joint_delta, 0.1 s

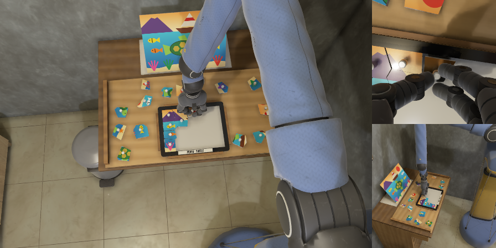R joints -4 104 -67 113 -18 -8 -84, 225 -742 56, 1 1 -100, -100 -4 -1, 0, tips 0 -11 177, 15 15 179, -15 8 177. Torso joints 914. Base. Camera 322 -210 1348, -5 -35 -94, -99 14 0

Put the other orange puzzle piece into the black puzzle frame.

R499496502497498497493500t500503499i500493498m500500500 B500500500
